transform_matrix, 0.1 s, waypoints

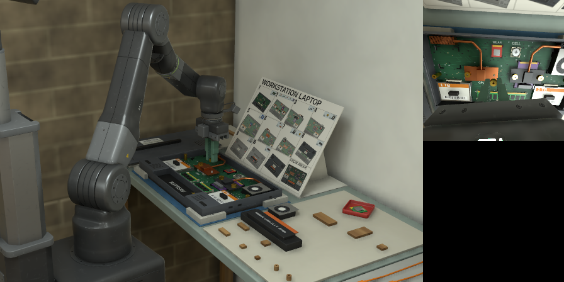R 551 183 78, 0 0 -100, 2 -100 0, 14. Base. Camera -621 -1328 827, 58 74 -34, 79 -61 1
matrix: 1.000 0.016 -0.001 0.551 0.016 -1.000 -0.003 0.183 -0.001 0.003 -1.000 0.078; gripper: 0.014
base: 0.000 0.000 0.000

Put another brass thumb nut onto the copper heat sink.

matrix: 1.000 0.018 -0.001 0.551 0.018 -1.000 0.000 0.184 -0.001 0.000 -1.000 0.073; gripper: 0.000
